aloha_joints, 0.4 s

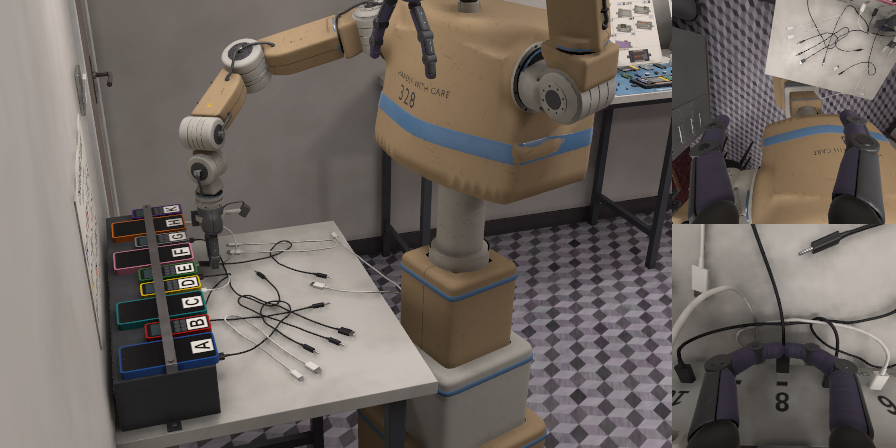R joints 75 34 -108 70 -60 -5 53, 426 -331 30, 3 -1 -100, 27 96 0, 0, tips 0 -8 130, 0 7 131. L joints 170 6 -117 94 -74 77 -101, 255 124 559, 0 0 -100, 0 -100 0, 126, tips 0 75 146, 0 -74 147. Torso joints 617. Base. Camera 975 1108 870, -46 -77 -44, -85 52 -2
[2.961, 0.113, -2.043, 1.649, -1.286, 1.345, -1.760, 1.00, 0.000, 0.075, 0.146, 0.000, -0.074, 0.147, 1.309, 0.588, -1.883, 1.229, -1.049, -0.090, 0.932, 0.00, 0.000, -0.008, 0.130, 0.000, 0.007, 0.131, 0.617, 0.000, 0.000, 0.000]

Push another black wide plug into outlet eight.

[2.960, 0.113, -2.043, 1.649, -1.286, 1.345, -1.760, 1.00, 0.000, 0.075, 0.146, 0.000, -0.074, 0.147, 1.308, 0.564, -1.887, 1.166, -1.044, -0.063, 0.901, 0.00, 0.000, 0.000, 0.125, 0.000, -0.006, 0.123, 0.617, 0.000, 0.000, 0.000]
